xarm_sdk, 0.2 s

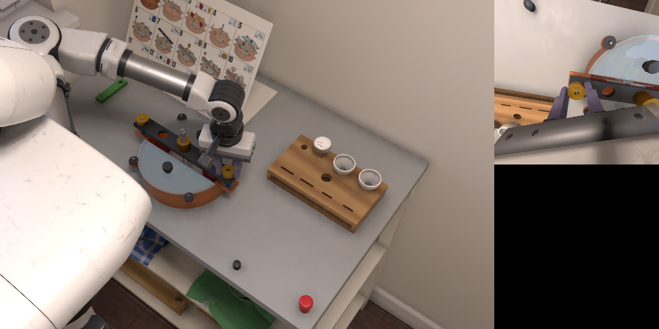R 598 -17 934, 0 0 -100, -38 93 0, 30. Base. Camera 10 -496 1949, 49 36 -80, 59 -80 1
arm.set_servo_cartesian([598.5, -16.5, 933.9, -179.8, 0.2, -157.8])
arm.set_gripper_position(235)
base.move(0.0, 0.0, 0.0)

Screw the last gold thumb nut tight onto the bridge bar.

arm.set_servo_cartesian([597.8, -15.6, 933.1, -179.8, 0.2, -189.3])
arm.set_gripper_position(0)
